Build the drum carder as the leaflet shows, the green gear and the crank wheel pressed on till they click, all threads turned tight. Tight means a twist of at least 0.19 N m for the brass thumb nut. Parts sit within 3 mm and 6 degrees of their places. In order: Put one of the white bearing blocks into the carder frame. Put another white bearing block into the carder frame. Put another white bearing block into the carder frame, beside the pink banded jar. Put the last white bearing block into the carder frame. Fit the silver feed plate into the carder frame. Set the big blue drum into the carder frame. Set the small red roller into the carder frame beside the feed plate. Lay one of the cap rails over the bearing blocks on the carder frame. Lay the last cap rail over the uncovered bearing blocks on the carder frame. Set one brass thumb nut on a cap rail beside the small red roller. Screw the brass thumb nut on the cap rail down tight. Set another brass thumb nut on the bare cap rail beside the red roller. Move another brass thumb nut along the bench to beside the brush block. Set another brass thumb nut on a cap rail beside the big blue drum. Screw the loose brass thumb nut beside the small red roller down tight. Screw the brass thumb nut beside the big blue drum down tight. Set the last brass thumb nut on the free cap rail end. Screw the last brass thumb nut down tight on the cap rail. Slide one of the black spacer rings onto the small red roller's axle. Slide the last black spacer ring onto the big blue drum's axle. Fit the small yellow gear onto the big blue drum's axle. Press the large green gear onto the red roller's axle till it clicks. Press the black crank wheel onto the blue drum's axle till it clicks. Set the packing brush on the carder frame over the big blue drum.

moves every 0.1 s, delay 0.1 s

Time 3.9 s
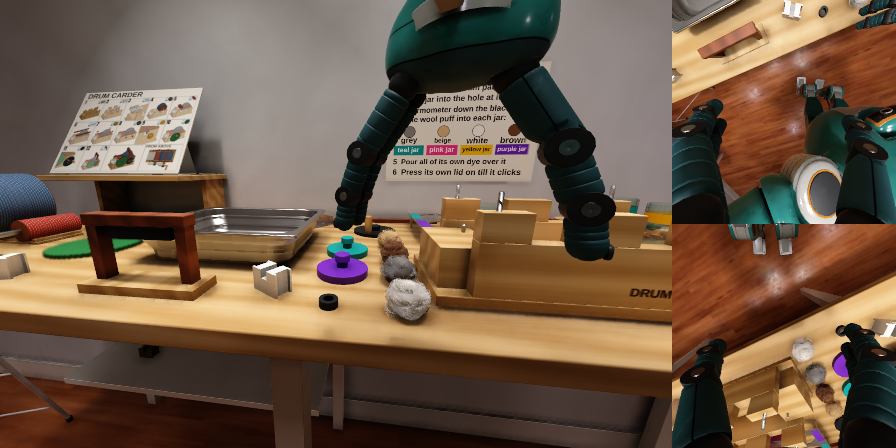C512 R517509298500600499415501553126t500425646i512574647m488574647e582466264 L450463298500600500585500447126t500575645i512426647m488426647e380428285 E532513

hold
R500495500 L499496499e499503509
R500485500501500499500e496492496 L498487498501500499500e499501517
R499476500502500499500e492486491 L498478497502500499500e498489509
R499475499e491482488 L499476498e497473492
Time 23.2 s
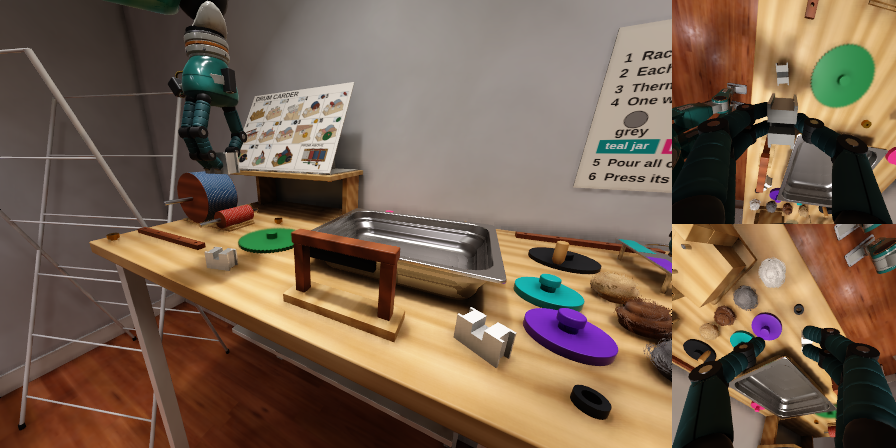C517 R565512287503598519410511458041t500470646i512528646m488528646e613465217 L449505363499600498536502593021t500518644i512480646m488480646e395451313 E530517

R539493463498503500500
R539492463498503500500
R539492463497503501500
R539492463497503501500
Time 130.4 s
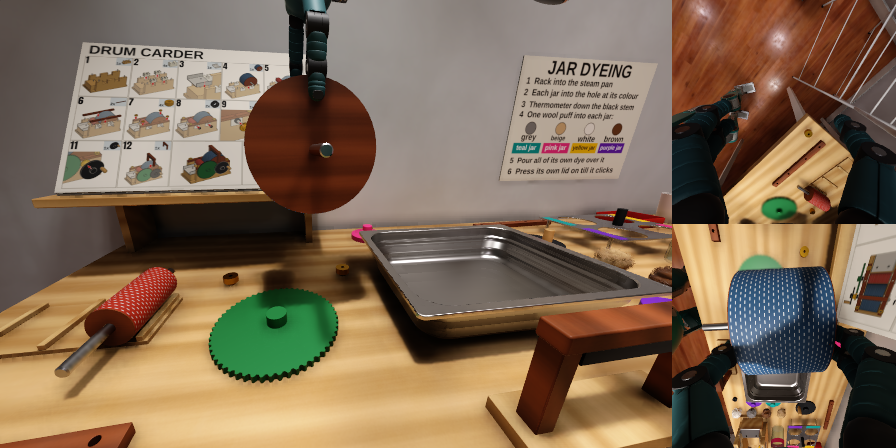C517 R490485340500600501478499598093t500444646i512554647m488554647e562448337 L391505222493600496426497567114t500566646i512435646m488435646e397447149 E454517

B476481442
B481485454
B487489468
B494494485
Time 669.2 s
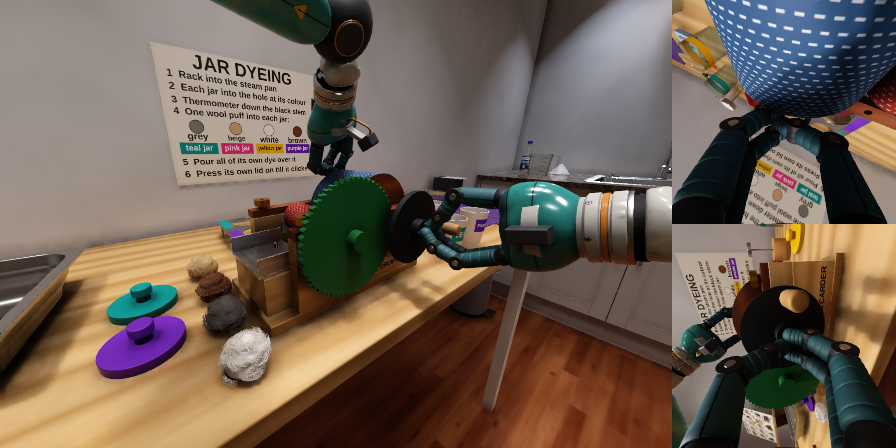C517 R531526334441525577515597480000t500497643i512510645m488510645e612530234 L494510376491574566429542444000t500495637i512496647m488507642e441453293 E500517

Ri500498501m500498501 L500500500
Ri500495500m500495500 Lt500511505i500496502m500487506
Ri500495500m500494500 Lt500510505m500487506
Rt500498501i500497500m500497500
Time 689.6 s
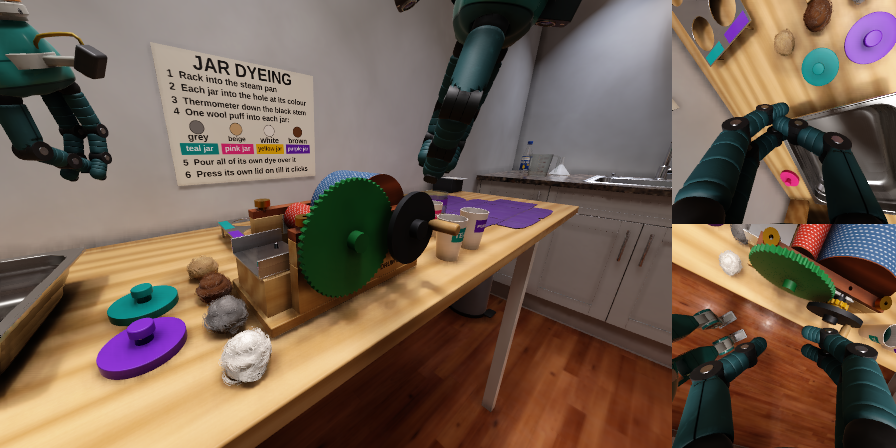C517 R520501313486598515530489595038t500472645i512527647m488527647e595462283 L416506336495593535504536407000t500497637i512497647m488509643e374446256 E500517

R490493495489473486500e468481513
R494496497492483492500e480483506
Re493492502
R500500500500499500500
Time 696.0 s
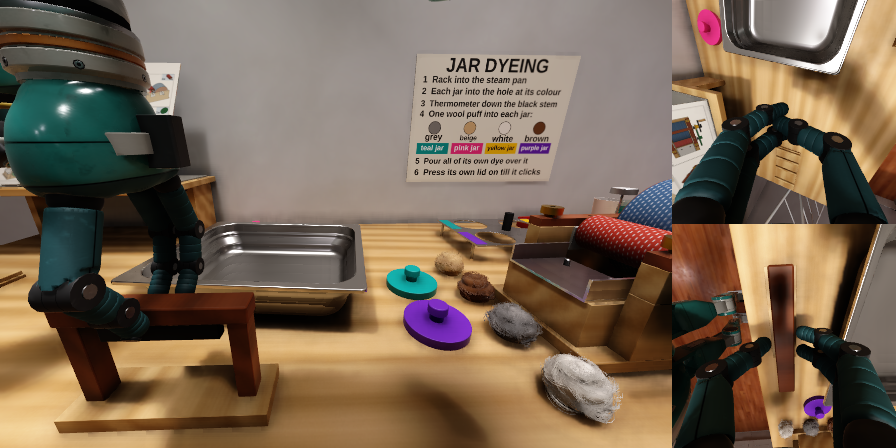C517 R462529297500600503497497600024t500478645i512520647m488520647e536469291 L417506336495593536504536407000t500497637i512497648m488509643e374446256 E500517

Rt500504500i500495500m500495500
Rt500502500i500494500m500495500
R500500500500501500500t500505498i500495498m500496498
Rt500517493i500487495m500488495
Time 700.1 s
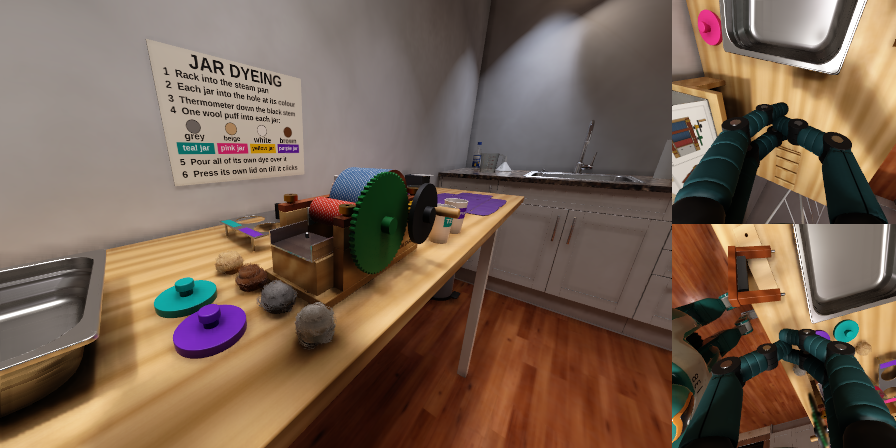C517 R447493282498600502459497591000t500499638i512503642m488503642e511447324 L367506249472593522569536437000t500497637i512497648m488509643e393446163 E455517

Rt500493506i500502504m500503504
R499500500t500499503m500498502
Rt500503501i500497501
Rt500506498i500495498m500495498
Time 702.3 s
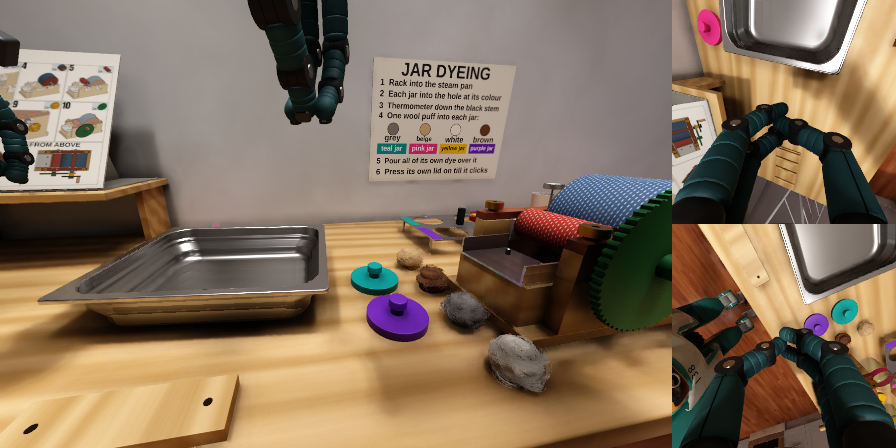C517 R509492303501600502549497587000t500495644i512503646m488503646e579447280 L427506344499593536495536407000t500497637i512497648m488510643e377446268 E506517

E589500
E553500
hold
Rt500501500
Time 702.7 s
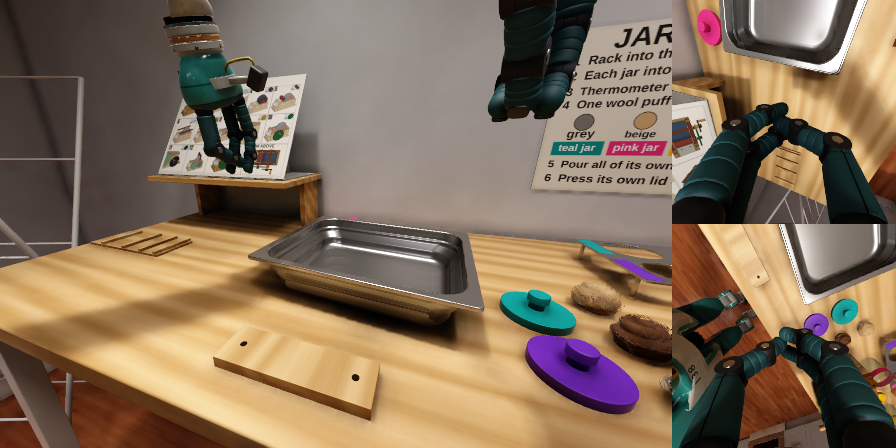C517 R529492296502600502572497569000t500495644i512503646m488503646e589447254 L463506359510593535468536412000t500497637i512497648m488510643e393446302 E523517

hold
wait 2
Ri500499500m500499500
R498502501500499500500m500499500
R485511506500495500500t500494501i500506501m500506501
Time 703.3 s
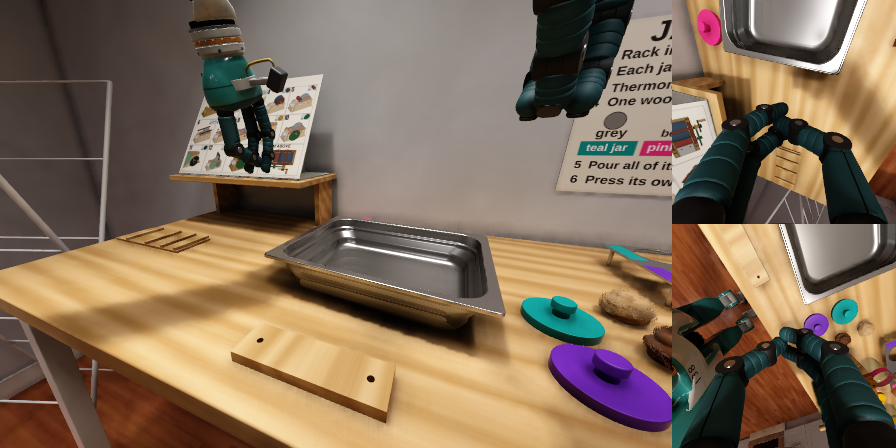C517 R530492296502600502573497568000t500495644i512503646m488503646e589447253 L465506360510593534466536413000t500497637i512497648m488510643e394446304 E524517

R471522511500490500500t500484501i500517501m500517501
R464527513500487500500t500477501i500524501m500523501
R463528513500486500500i500520500m500520500
R463527513501486500500m500512500
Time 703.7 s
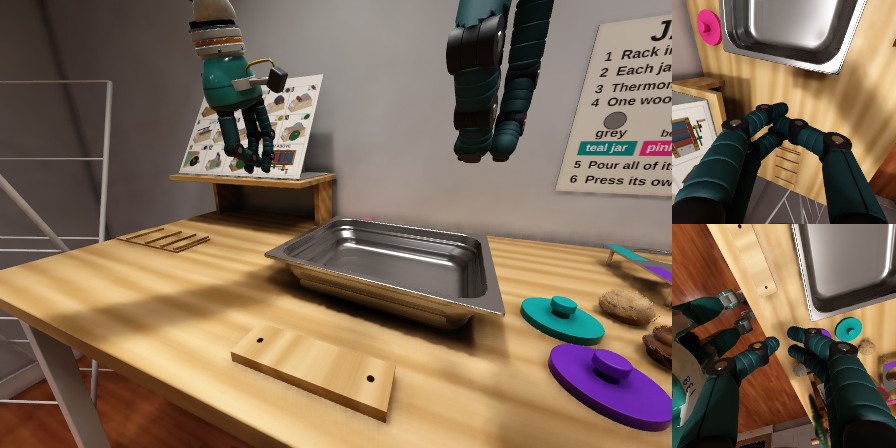C517 R516503301502600502560498580030t500476645i512523647m488522647e579453261 L465506360510593534466536413000t500497637i512497648m488510643e394446304 E524517

R464527513501487500500
R464527514501487500500t500499500i500501500
R466526513501487500500
R474519509501491500500
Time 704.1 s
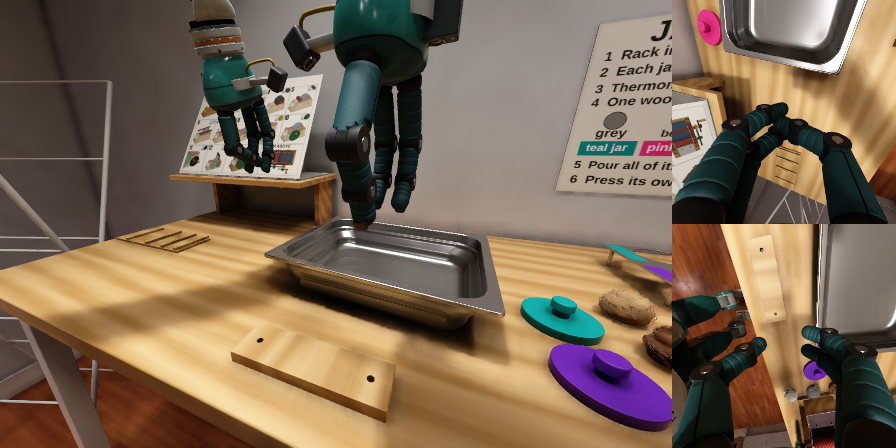C517 R502513306502600503545497589038t500472645i512527647m488527647e565459268 L465506360510593534466536413000t500497637i512497648m488510643e394446304 E524517

R485512505500495500500
R493505503500497501500
R497502501
hold
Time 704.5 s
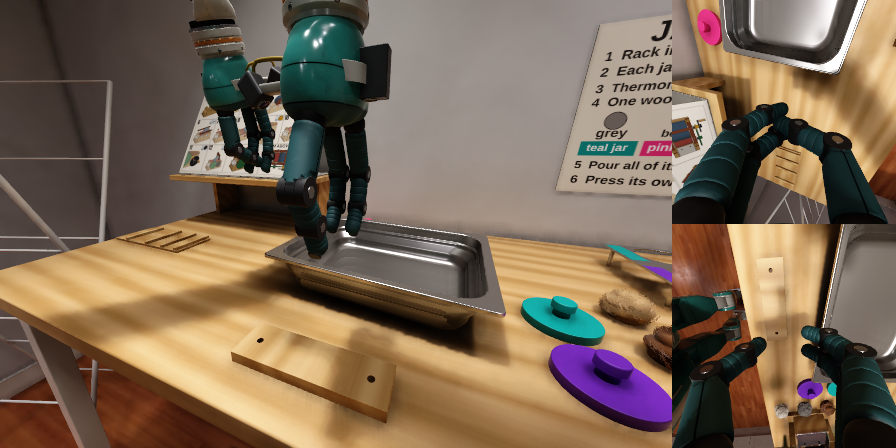C517 R496518308501600503538497592038t500472645i512527647m488527647e560461269 L465506360510593534466536413000t500497637i512497648m488510643e394446304 E524517

R500500500
hold
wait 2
R496500514500501500500
R492500529500503500500
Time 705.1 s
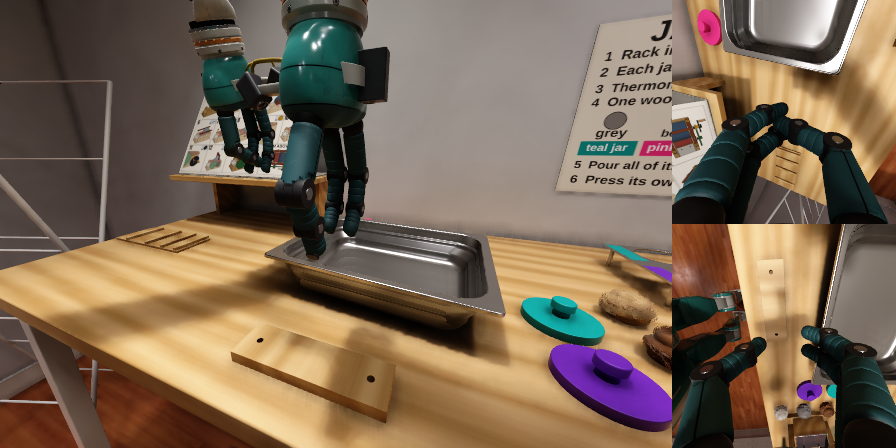C517 R496518311501600503539497592038t500472645i512527647m488527647e559461269 L465506360510593534466536413000t500497637i512497648m488510643e394446304 E524517

R490500535500504500500
R491499535500504500500
R491499534501504500500
R491500533501503500500
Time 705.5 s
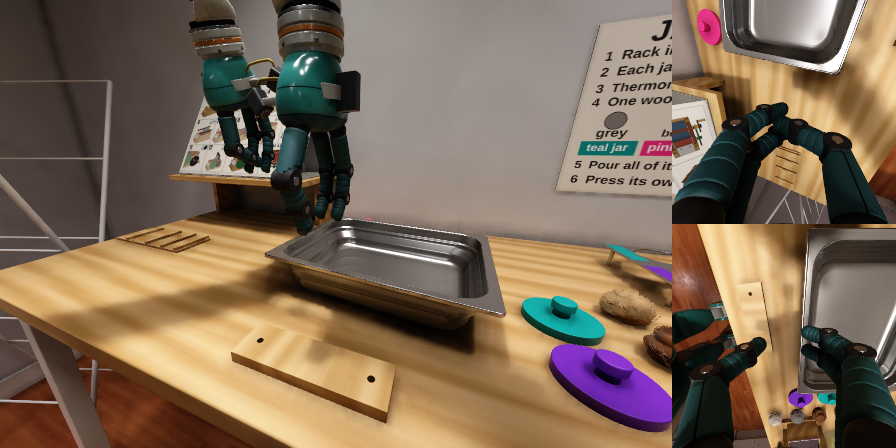C517 R492518326501600502544497590038t500472645i512527647m488527647e544462271 L465506360510593534466536413000t500497637i512497648m488510643e394446304 E524517

R493500525501502500500
R496500515501502500500
R499499507
R500500503
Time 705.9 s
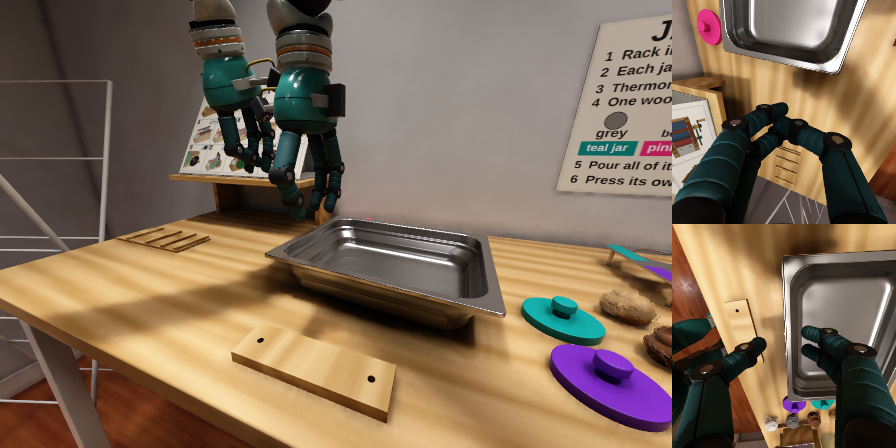C517 R490518333501600503547497588038t500472645i512527647m488527647e533462271 L465506360510593534466536413000t500497637i512497648m488510643e394446304 E524517

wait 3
R500500500
hold
hold
R500509507
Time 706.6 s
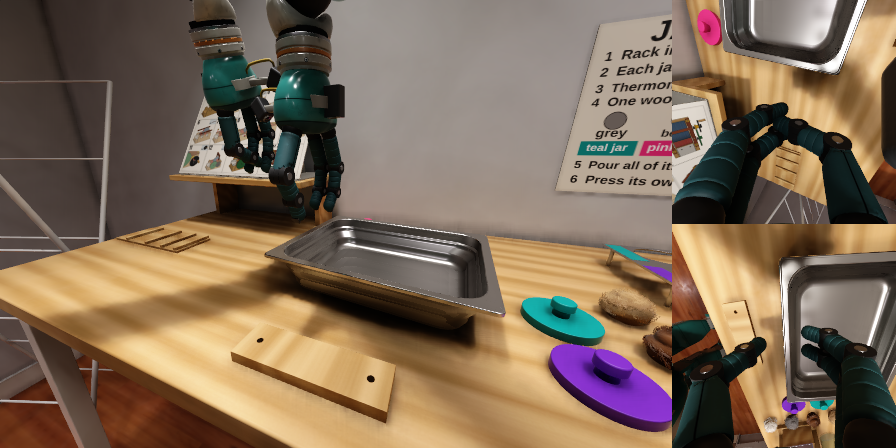C517 R490518333501600503547496588038t500472645i512527647m488527647e533462270 L465506360510593534466536413000t500497637i512497648m488510643e394446304 E524517

R501518513
R501523511
R500521506
R500514502
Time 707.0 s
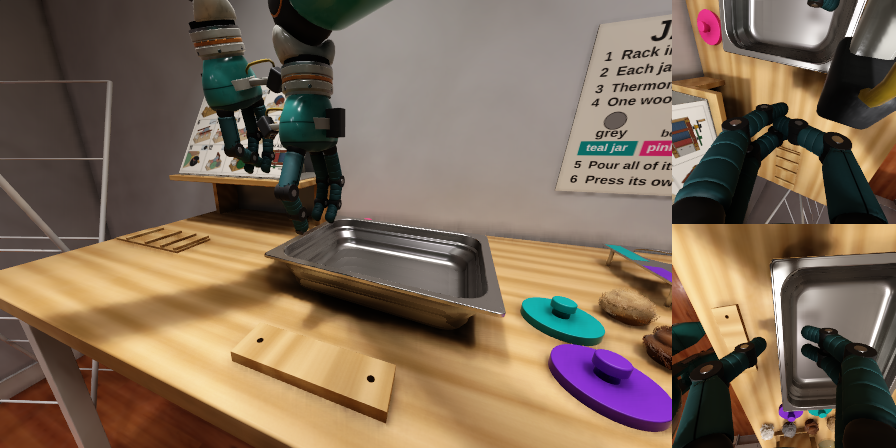C517 R491525337501600503547497588038t500472645i512527647m488527647e526467270 L465506360510593534466536413000t500497637i512497648m488510643e394446304 E524517

hold
hold
hold
Rt500504500i500495500m500495500
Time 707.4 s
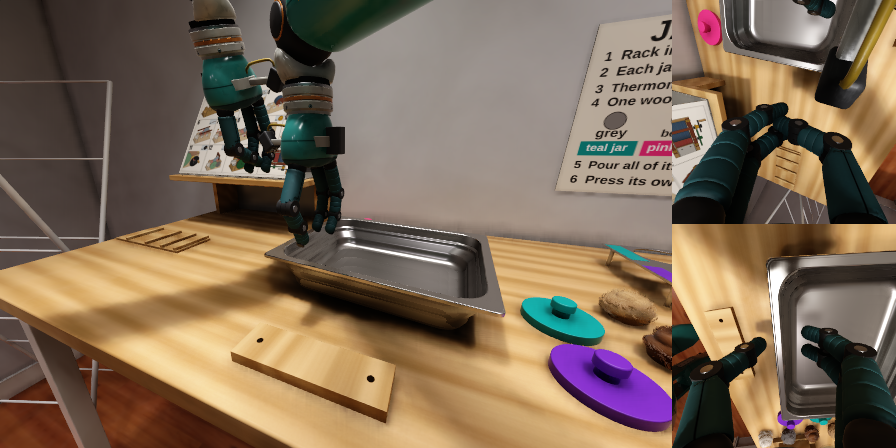C517 R490527337501600503547496588038t500472645i512527647m488527647e525468270 L465506360510593534466536413000t500497637i512497648m488510643e394446304 E524517

Rt500505500m500494500
Ri500494500
Rt500505500i500494500m500494500
Rt500505500i500494500m500494500
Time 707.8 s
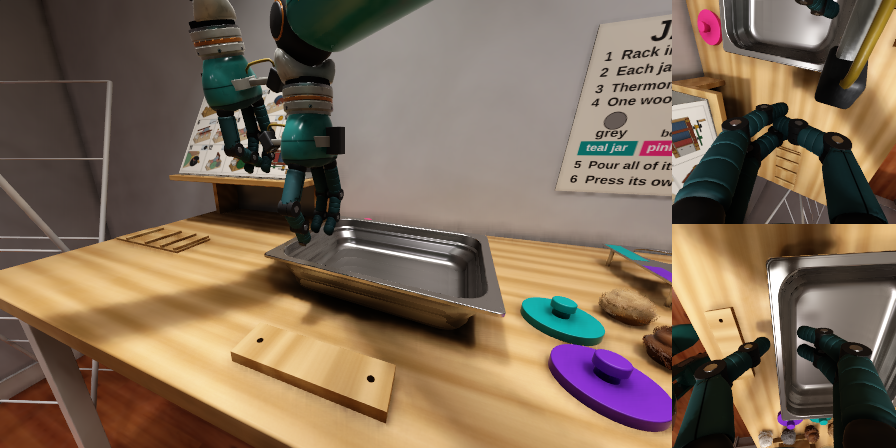C517 R490527337501600503547496588027t500477645i512521647m488521647e525468270 L465506360510593534466536413000t500497637i512496648m488510643e394446304 E524517

Ri500494500m500494500
Rt500505500i500494499m500494499
Rt500504500i500494499m500494499
Rt500504500i500495500m500494500
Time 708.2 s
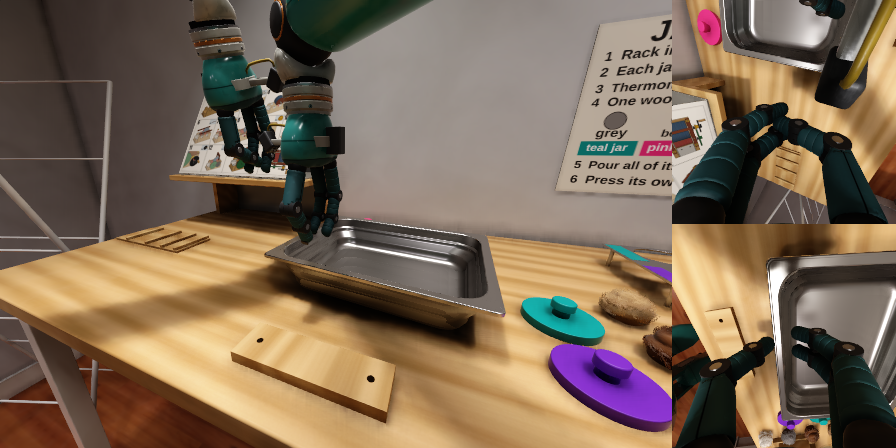C517 R490527337501600503547496588015t500482645i512514646m488514646e525468270 L465506360510593534466536413000t500497637i512496648m488510643e394446304 E524517

Rt500504500i500496500
Rt500504500i500496500m500496500
Rt500504500i500495500m500495500
Rt500505500i500495500m500495500
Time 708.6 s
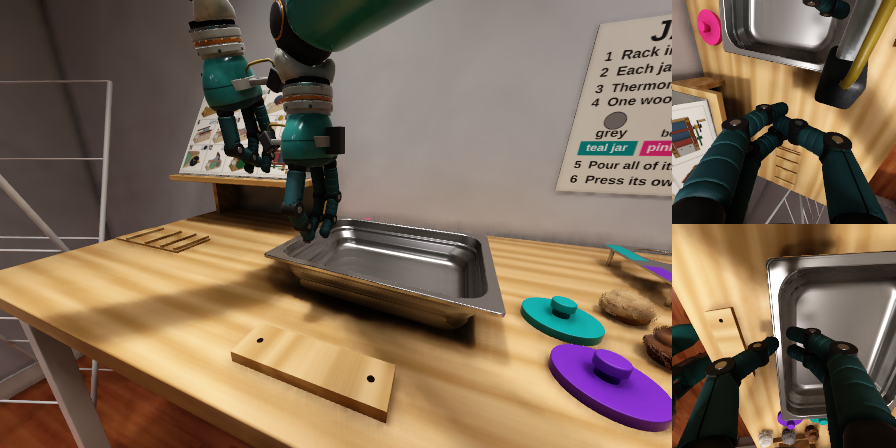C517 R490527337501600503547496588005t500487645i512509646m488509647e525468270 L465506360510593534466536413000t500497637i512496648m488510643e394446304 E524517

Rt500505500i500495500m500495500
Rt500505500i500496500 Lt500507503
Rt500505500
Rt500503499i500497499m500497499
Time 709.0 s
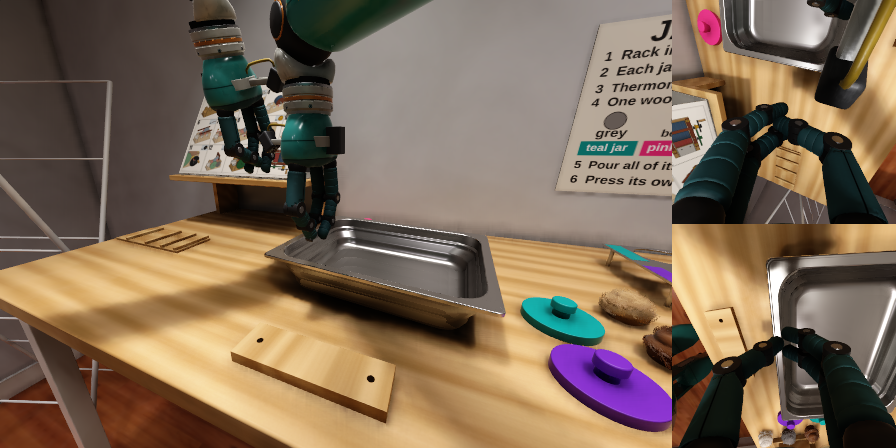C517 R490527337501600503547496588000t500493645i512505647m488505647e525468270 L465506360510593534466536413000t500497637i512496648m488510643e394446304 E524517

Rt500512494i500490495m500489495
Rt500522487i500482490m500482490
Rt500524485i500480489m500480489
Rt500516490i500486493m500487493
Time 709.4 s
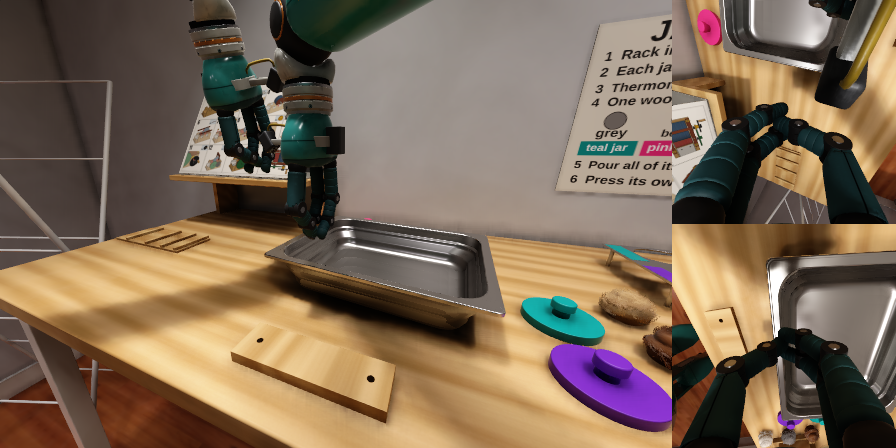C517 R490527337501600503547496588000t500498643i512501645m488501645e525468270 L465506360510593534466536413000t500497637i512496648m488510643e394446304 E524517

Rt500512493i500490495m500490495
Rt500502497i500499498m500499498
Rt500486501i500515501m500515501
Rt500475502i500526502m500526502
Rt500476502i500525502m500525502
Rt500484501
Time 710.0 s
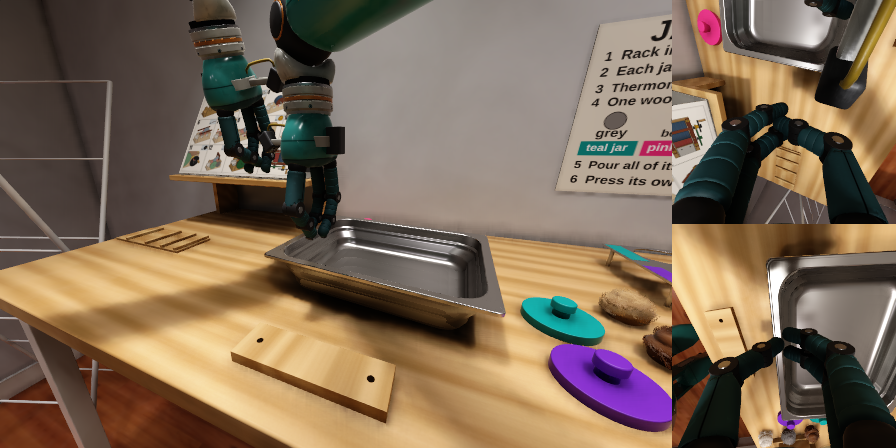C517 R490527337501600503547496588018t500481645i512516646m488516646e525468270 L465506360510593534466536413000t500497637i512496648m488510643e394446304 E524517

hold
hold
hold
Rt500501501i500499500m500499500
Ri500499500m500499500
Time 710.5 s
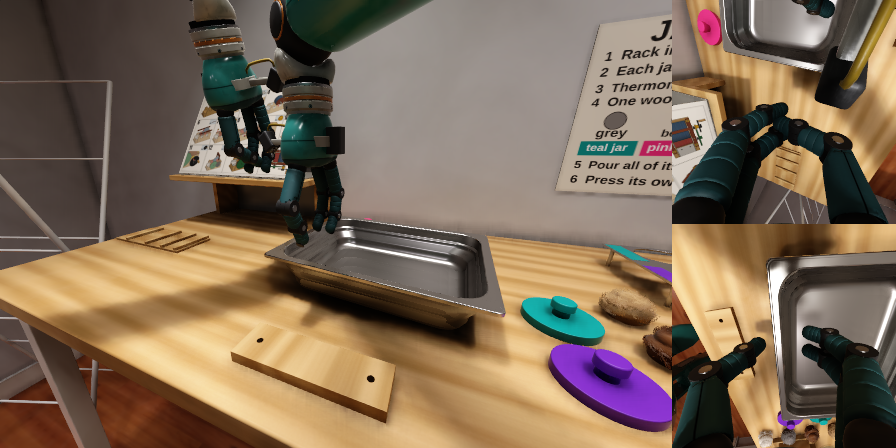C517 R490527337501600503547496588039t500472646i512527647m488527647e525468270 L465506360510593534466536413000t500497637i512496648m488510643e394446304 E524517

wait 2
R500486500
R500473500
R500475500
R500486499
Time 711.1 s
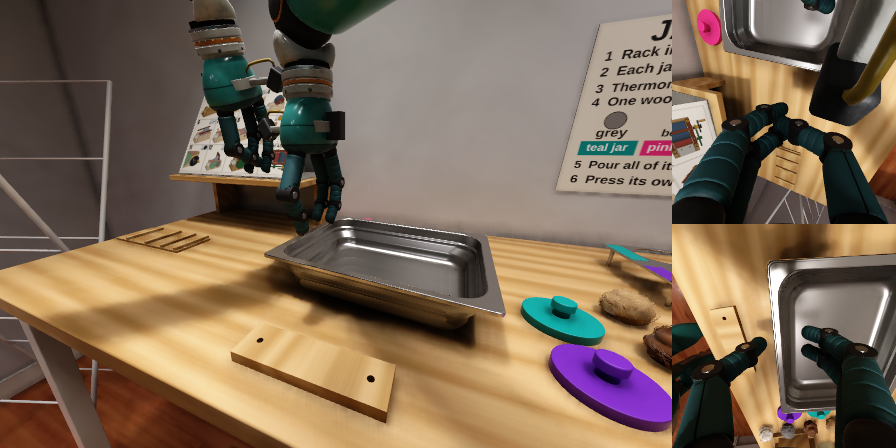C517 R490520337501600504547496588038t500472646i512527647m488527647e524464269 L465506360510593534466536413000t500497637i512496648m488510643e394446304 E524517

R500494499
R500497500
hold
hold
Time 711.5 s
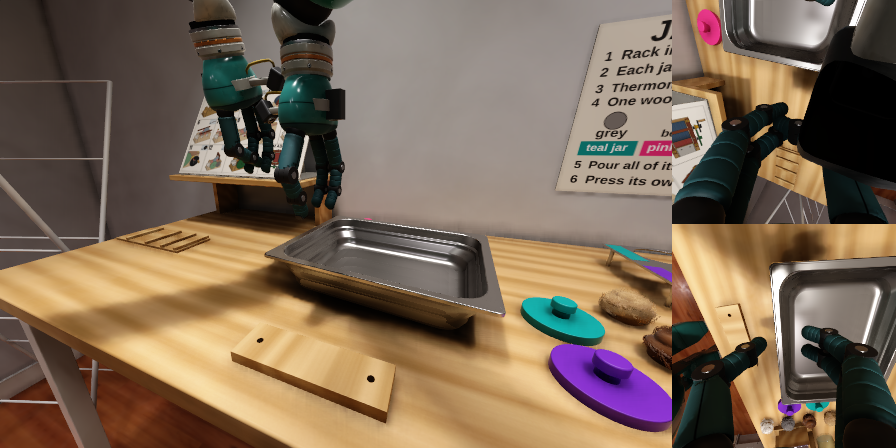C517 R490518337501600503547496588038t500472646i512527647m488527647e524463269 L465506360510593534466536413000t500497637i512496648m488510643e394446304 E524517

hold
hold
hold
R498512501
R495521502
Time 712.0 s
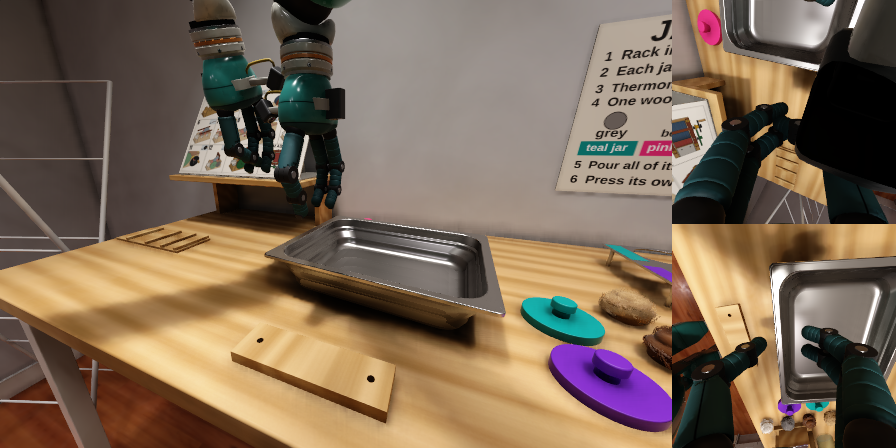C517 R490519337501600503547496588038t500472646i512527647m488527647e523464269 L465506360510593534466536413000t500497637i512496648m488510643e394446304 E524517

R496517502
hold
hold
hold
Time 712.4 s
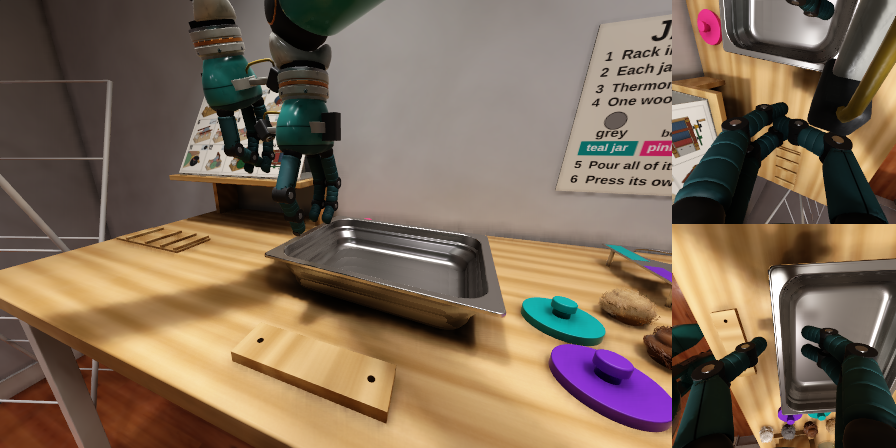C517 R489524338501600503547496588038t500472646i512527647m488527647e520466268 L465506360510593534466536413000t500497637i512496648m488510643e394446304 E524517

hold
hold
R506496496500501500500
R514493491
R519492489500502500500
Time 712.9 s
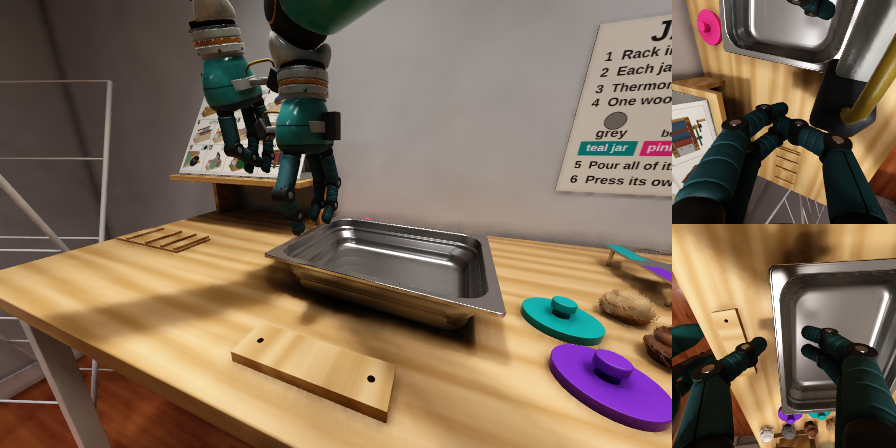C517 R491522337502600504547496588038t500472646i512527647m488527647e531465270 L465506360510593534466536413000t500497637i512496648m488510643e394446304 E524517

R519492487
R527493481499503500500
R537495475499504500500
R544496471499504500500
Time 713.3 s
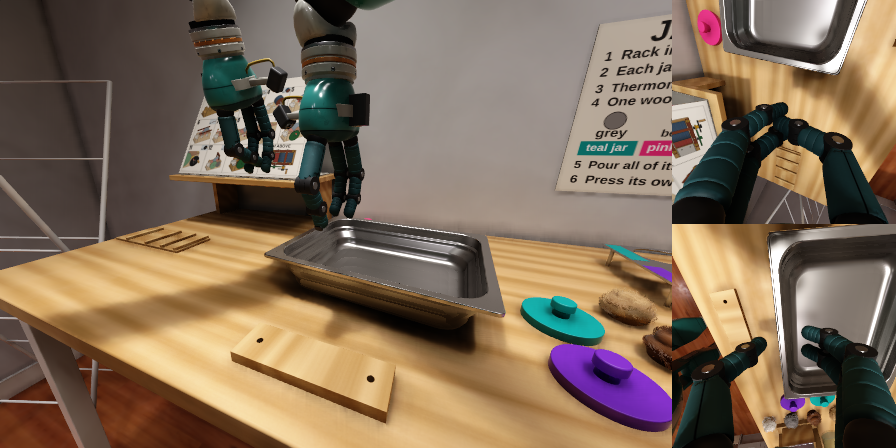C517 R501519330502600503551496586038t500472646i512527647m488527647e553462270 L465506360510593534466536413000t500497637i512496648m488510643e394446304 E524517

R544496470499504501500
R544496470499505501500
R544496470499505500500
R543496470499504500500
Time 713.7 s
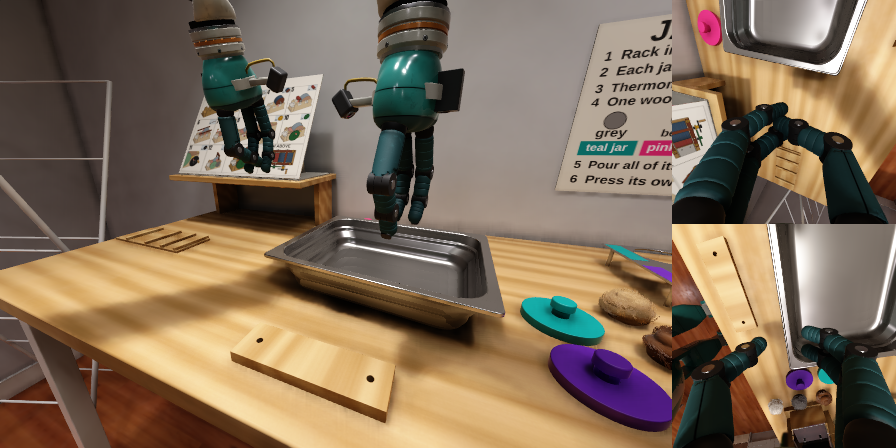C517 R520518317501600503556497582038t500472646i512527647m488527647e577461263 L465506360510593534466536413000t500497637i512496648m488510643e394446304 E524517

R542497471499504500500
R528498481
hold
hold
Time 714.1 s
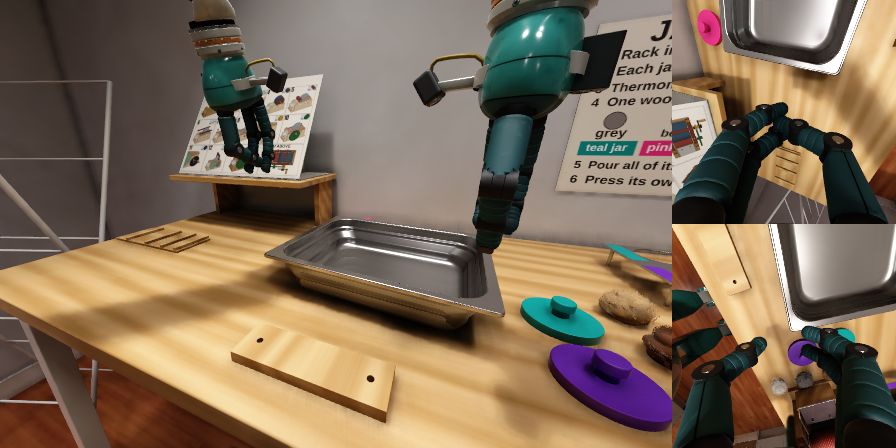C517 R534516307501600503560497580038t500472646i512527647m488527647e589461256 L465506360510593534466536413000t500497637i512496648m488510643e394446304 E524517

hold
hold
hold
B501501500
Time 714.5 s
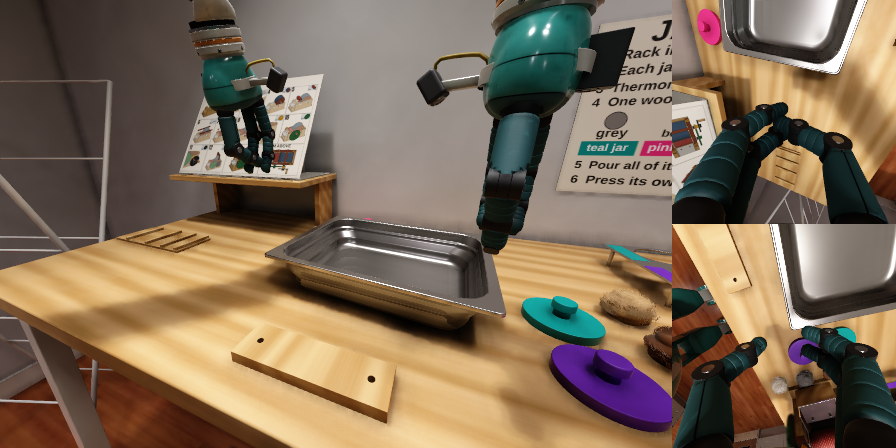C517 R534516307501600502560498580038t500472646i512527647m488527647e589461256 L465506360510593534466536413000t500497637i512496648m488510643e394446304 E524517

R500500500 B503507500
B506515500
B508522500
B511528500
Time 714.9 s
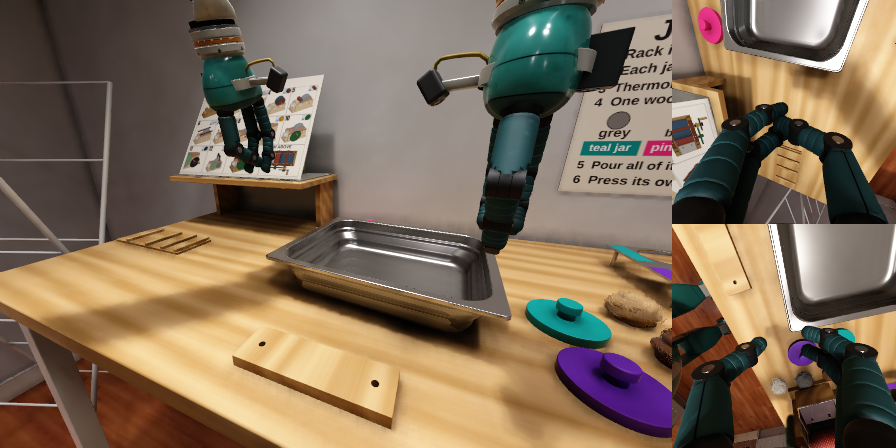C517 R534516307501600502560497580038t500472646i512527647m488527647e588461257 L465506360510593535466536413000t500497637i512496648m488510643e392446305 E524517

B512531500
B513531500
B512530500
B511527500
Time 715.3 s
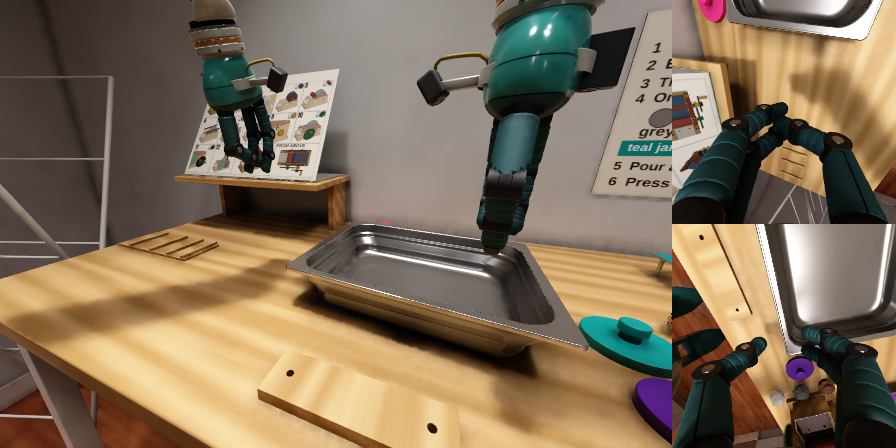C517 R534516307501600502560497580038t500472646i512527647m488527647e588461257 L465506360510593534466536413000t500497637i512496648m488510643e393446305 E524517

B508521500
B505513500
hold
hold
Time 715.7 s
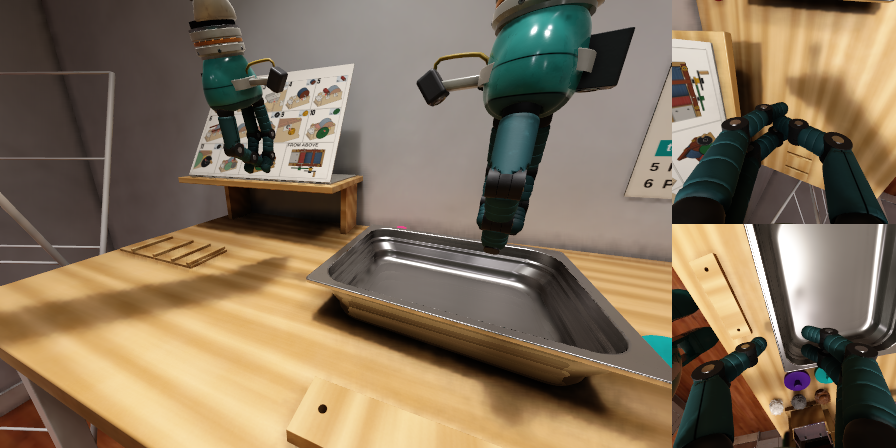C517 R534516307501600502560498580038t500472646i512527647m488527647e590460256 L465506360510593534466536413000t500497637i512496648m488510643e394446303 E524517

hold
hold
hold
hold
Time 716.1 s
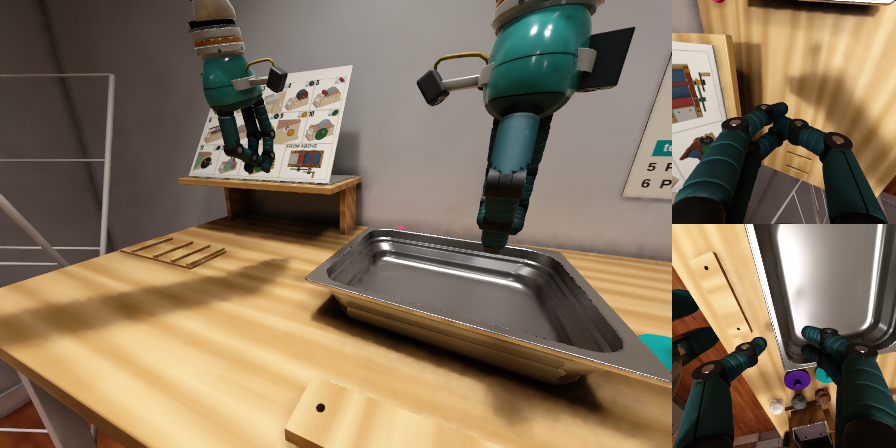C517 R534516307501600502560497580038t500472646i512527647m488527647e589461256 L465506360510593534466536413000t500497637i512496648m488510643e394446304 E524517

hold
hold
R479501509500496500500
R457502519500493500500
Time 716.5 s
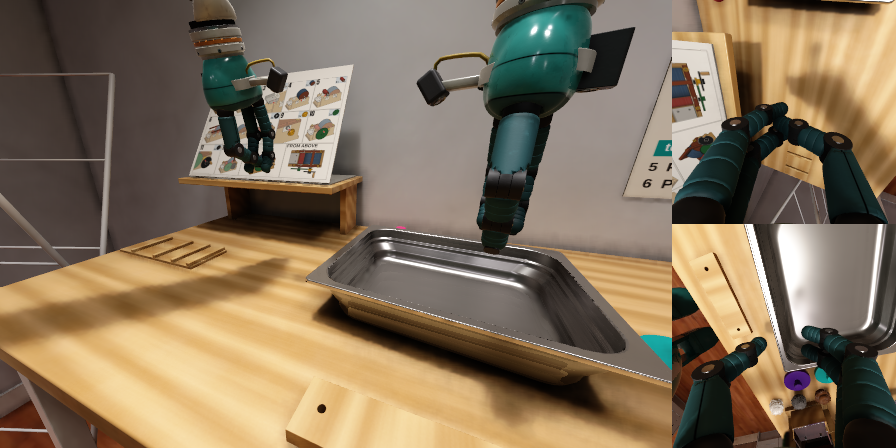C517 R533516307501600502560497580038t500472646i512527647m488527647e587461258 L465506360510593534466536413000t500497637i512496648m488510643e394446304 E524517

R446502523501491499500
R450502521501491499500
R463502515501493500500
R479501509501496500500
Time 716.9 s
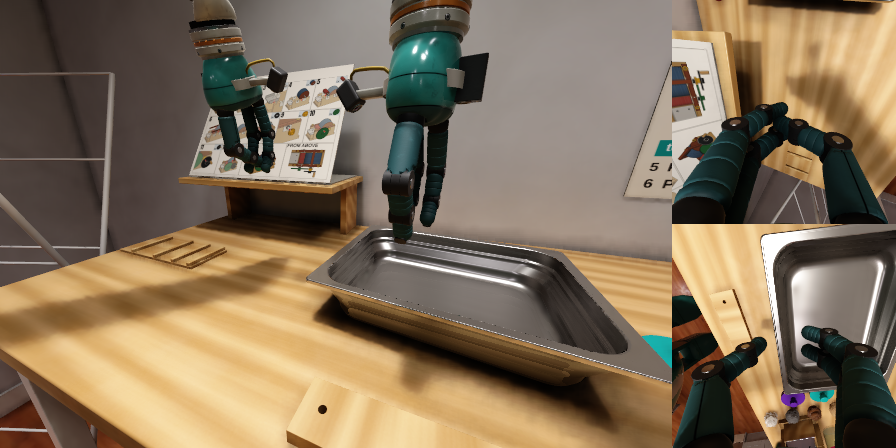C517 R512517316502600503549497587038t500472646i512527647m488527647e567461267 L465506360510593534466536413000t500497637i512496648m488510643e394446304 E524517

R491500504
R496500502
hold
hold
